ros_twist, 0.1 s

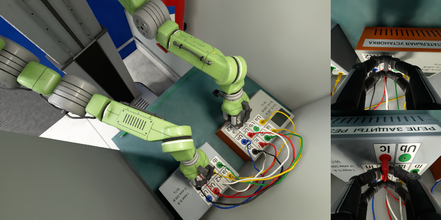R 654 -77 127, 55 -7 -83, 12 99 -1, 0, tips 18 -5 144, 18 4 143, -18 8 145, -18 -8 146. L 638 174 126, 54 -6 -84, 11 99 0, 0, tips 18 4 145, 18 -4 146, -18 -8 144, -18 9 144. Base. Camera 542 -99 746, -24 19 -95, 76 65 -6

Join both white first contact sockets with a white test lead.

right_twist: {linear: {x: -0.002, y: 0.000, z: 0.017}, angular: {x: 0.00, y: 0.00, z: 0.00}}
right_gripper: {position: 0.000}
right_thumb: {thumb_x: 0.000, thumb_y: 0.000, thumb_z: 0.000}
right_index: {index_x: 0.000, index_y: 0.000, index_z: 0.000}
right_middle: {middle_x: 0.000, middle_y: 0.000, middle_z: 0.000}
right_ring: {ring_x: 0.000, ring_y: 0.000, ring_z: 0.000}
left_twist: {linear: {x: -0.002, y: -0.001, z: 0.017}, angular: {x: 0.00, y: 0.00, z: 0.00}}
left_gripper: {position: 0.000}
left_thumb: {thumb_x: 0.000, thumb_y: 0.000, thumb_z: 0.000}
left_index: {index_x: 0.000, index_y: 0.000, index_z: 0.000}
left_middle: {middle_x: 0.000, middle_y: 0.000, middle_z: 0.000}
left_ring: {ring_x: 0.000, ring_y: 0.000, ring_z: 0.000}
cmd_vel: {linear: {x: 0.000, y: 0.000}, angular: {z: 0.00}}
